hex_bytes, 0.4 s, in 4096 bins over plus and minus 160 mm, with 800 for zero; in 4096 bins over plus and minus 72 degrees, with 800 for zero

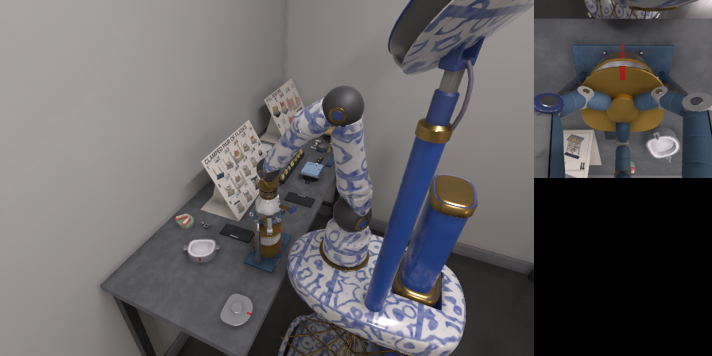R 5 781 799, 0 100 1, -82 0 -58, 30, tips 0 -24 132, 20 11 131, -20 11 131. Base. Camera 902, 0 58 82, 100 0 0

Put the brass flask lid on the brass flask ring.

7FE7FB91B800800800E418008087EF80E7FC80D800800800800800800
